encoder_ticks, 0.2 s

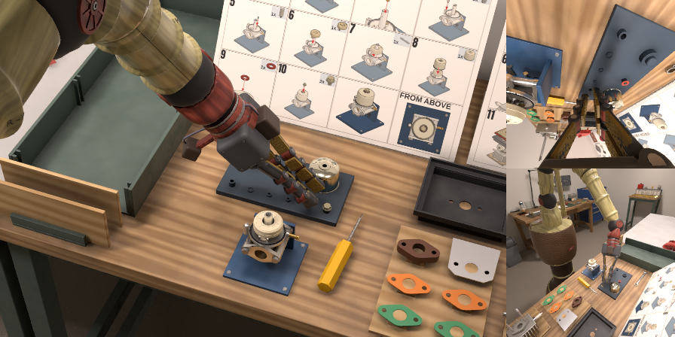R joints 4 17 57 69 -61 42 121, 655 -207 42, 16 -60 -79, 97 25 0, 12. Torso joints 246. Base. Camera -183 -324 947, 68 16 -71, 25 -97 2
2094,2242,2692,2828,1351,2525,3422,12,246,0,0,2048

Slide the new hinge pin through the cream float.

2094,2236,2708,2813,1356,2530,3414,0,246,0,0,2048
